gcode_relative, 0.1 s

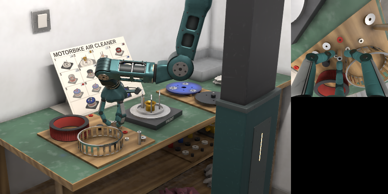R 367 130 859, 0 0 -100, -36 93 0, 29, tips 0 -23 152, 20 11 152, -20 12 153. Base. Camera -730 1197 1541, 62 -70 -36, -75 -66 0

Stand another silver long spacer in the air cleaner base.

G91 G1 X0.0 Y0.0 Z0.0 A0.0 B0.0 C0.0 S23.0
M100 (thumb) 0.0 5.1 0.0
M100 (index) -4.1 -2.0 0.0
M100 (middle) 4.9 -3.5 0.0
